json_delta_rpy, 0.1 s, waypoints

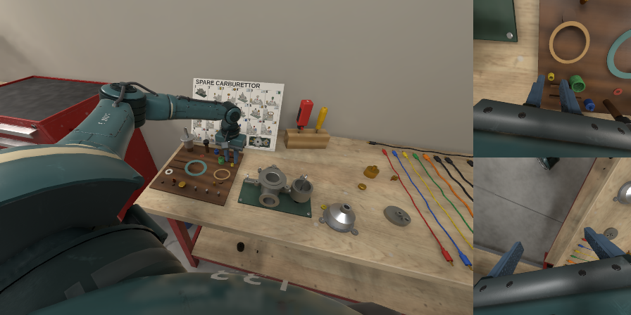R 362 -318 1101, -1 0 -100, 50 87 0, 110. L 508 398 848, 1 -1 -100, -25 97 -1, 28. Base. Head 38 42. Camera 96 52 1333, 59 46 -66, 61 -79 0

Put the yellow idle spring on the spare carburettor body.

{"right": {"position": {"x": 0.2, "y": 0.1, "z": 0.1}}, "left": {"position": {"x": -0.3, "y": -2.8, "z": -21.1}, "rotation": {"roll": 0.1, "pitch": 0.1, "yaw": 0.0}}, "base": {"forward": -0.1, "left": -0.2, "turn_left": 0.0}}
